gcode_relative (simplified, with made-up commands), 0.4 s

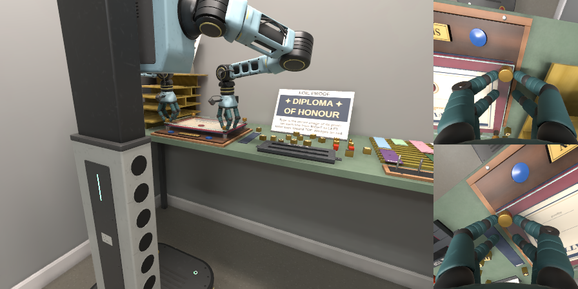R 366 -152 872, 7 -4 -100, 51 86 0, 22, tips 19 -19 131, 19 19 131, -19 19 131, -19 -19 131. L 369 182 872, 8 1 -100, -13 99 0, 22, tips 19 20 131, 19 -19 131, -19 -19 131, -19 19 131. Base. Camera -515 -559 1074, 85 45 -29, 47 -88 2

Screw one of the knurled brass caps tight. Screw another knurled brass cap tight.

T1 G91 G1 X-7.9 Y-6.4 Z-0.3 A-0.2 B-0.4 C-32.0 S2.3
T1 M100 (thumb) -0.2 13.2 -6.6
T1 M100 (index) 0.0 -21.2 -9.7
T1 M100 (middle) 0.0 -21.1 -9.0
T1 M100 (ring) 0.0 21.1 -10.0
T2 G91 G1 X-1.8 Y-9.8 Z0.6 A0.0 B0.1 C-30.9 S4.1
T2 M100 (thumb) 0.0 -10.6 -3.8
T2 M100 (index) 0.0 15.9 -6.5
T2 M100 (middle) 0.0 16.8 -7.0
T2 M100 (ring) 0.0 -15.9 -6.0
